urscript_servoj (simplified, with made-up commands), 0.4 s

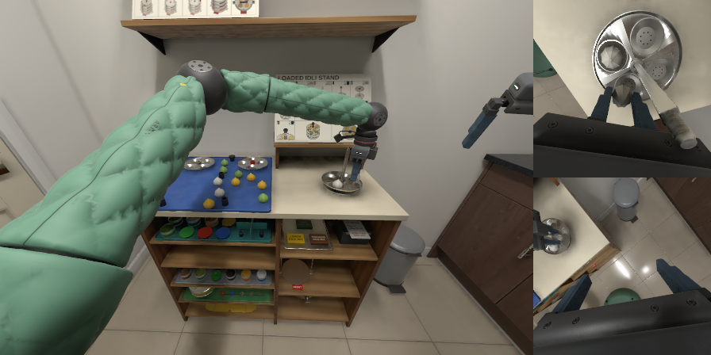R joints 139 69 -104 126 -76 99 -109, 572 -361 280, 33 -9 -94, -26 -97 0, 110. L joints 115 8 -109 84 116 -78 -44, 786 -167 77, -1 0 -100, 92 -38 -1, 33. Torso joints 452. Base. Camera 149 16 397, 84 21 -49, 23 -97 -1
right: servoj([2.4258, 1.2000, -1.8068, 2.2020, -1.3303, 1.7364, -1.9109])
right: rq_move(0)
left: servoj([1.9991, 0.1428, -1.9073, 1.4586, 2.0318, -1.3681, -0.7669])
left: rq_move(178)
set_torso([0.452])
set_base([0.000, 0.000, 0.0000])

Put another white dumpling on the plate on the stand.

right: servoj([2.4258, 1.2020, -1.8068, 2.2047, -1.3309, 1.7356, -1.9103])
left: servoj([1.9631, 0.1240, -1.9272, 1.4342, 1.9994, -1.3406, -0.7696])
left: rq_move(180)
set_torso([0.453])
set_base([0.000, 0.000, -0.0007])
